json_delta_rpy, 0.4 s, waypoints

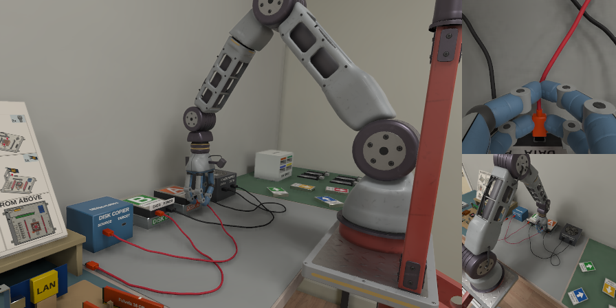R 789 -25 54, -7 -1 -100, -3 100 0, 0, tips 18 -3 147, 18 7 147, -18 12 145, -18 -12 146. Base. Camera 235 745 346, 50 -85 -15, -85 -52 6

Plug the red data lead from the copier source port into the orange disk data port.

{"arm": {"position": {"x": 16.1, "y": 0.4, "z": 2.0}, "rotation": {"roll": 0.0, "pitch": -0.1, "yaw": -0.5}, "thumb": {"thumb_x": 0.0, "thumb_y": 26.7, "thumb_z": -17.9}, "index": {"index_x": 0.0, "index_y": -39.2, "index_z": -27.5}, "middle": {"middle_x": 0.0, "middle_y": -34.7, "middle_z": -21.6}, "ring": {"ring_x": 0.0, "ring_y": 35.5, "ring_z": -21.6}}, "base": {"forward": 0.0, "left": -0.7, "turn_left": 0.0}}
